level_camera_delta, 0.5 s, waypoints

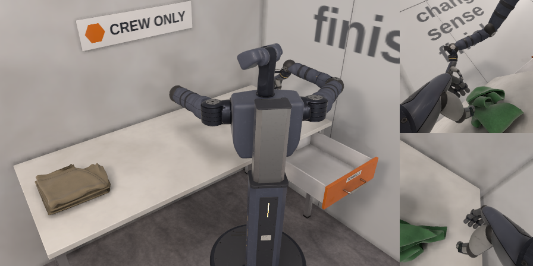R 438 925 2006, 1 100 -5, -33 5 94, 46, tips 15 16 124, 21 78 125, 4 77 125, -13 79 122, -28 81 109. L 253 994 1864, 76 62 19, -60 79 -15, 33, tips 15 -23 124, 21 -71 126, 4 -71 125, -13 -72 122, -27 -74 109. Base. Camera 1877, -2 51 86, 100 4 0

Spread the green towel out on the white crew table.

R500500500500500500499t500500500i500500500m500500500r500500500 L527500516500500500501t500500500i500500500m500500500r500500500l500500500 B500500500
